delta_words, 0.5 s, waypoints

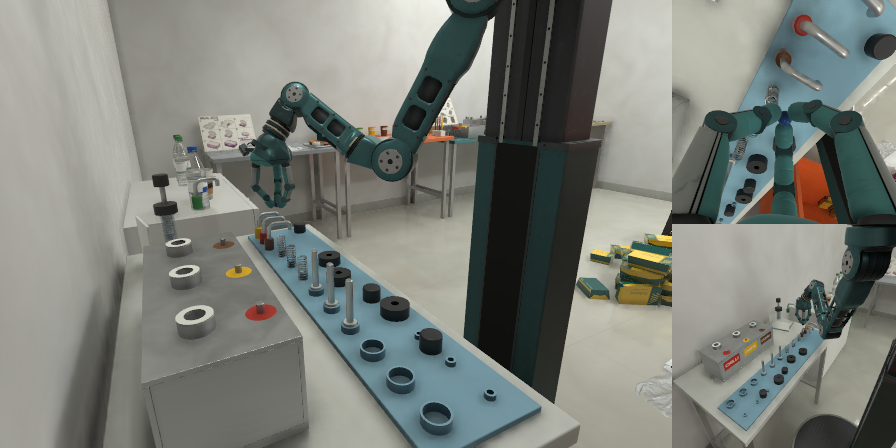R -154 235 905, 0 100 1, 89 0 45, 10, tips 0 -12 152, 12 7 152, -12 7 152. Base. Camera 376, -1 31 95, 100 4 0

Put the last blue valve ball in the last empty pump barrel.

R left 78 up 37 near 181 tipnear 1 ccw 8 close 10t500506497i491495495m509495495 B500500500
